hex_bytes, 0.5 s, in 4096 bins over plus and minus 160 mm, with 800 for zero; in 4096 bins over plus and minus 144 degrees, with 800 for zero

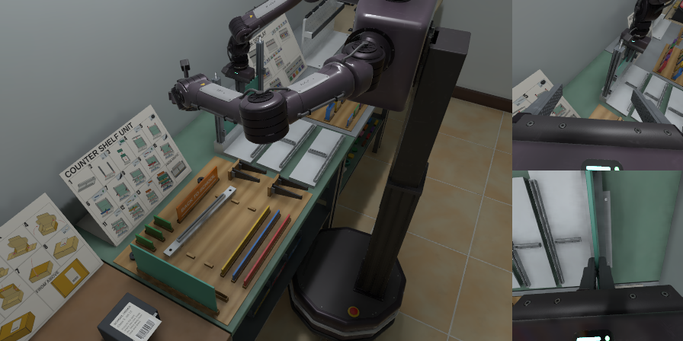R -66 953 1457, 0 100 0, -87 0 49, 4. L -196 752 1138, -3 55 83, 100 0 4, 110. Base. Camera 1137, 0 69 72, 100 0 0

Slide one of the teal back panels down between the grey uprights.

7FF800817802800801CBA800800800800800800000800800800
